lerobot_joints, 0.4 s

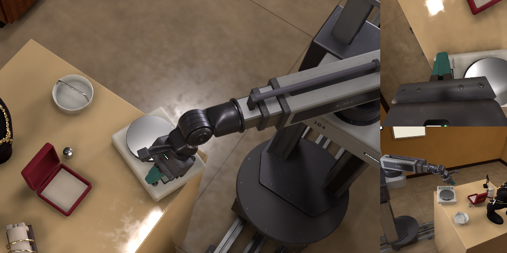R joints 36 26 26 15 -53 156, 524 -303 94, 60 -19 -78, -30 -95 0, 0. Torso joints 716. Camera 963 -27 1527, -38 -18 -91, -56 82 7
{"j1.pos": 36.4, "j2.pos": 26.4, "j3.pos": 26.4, "j4.pos": 14.7, "j5.pos": -53.4, "j6.pos": 156.3, "grip.pos": 0, "t1.pos": 715.8}

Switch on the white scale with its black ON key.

{"j1.pos": 36.5, "j2.pos": 25.1, "j3.pos": 25.1, "j4.pos": 15.3, "j5.pos": -52.5, "j6.pos": 155.8, "grip.pos": 1, "t1.pos": 689.9}
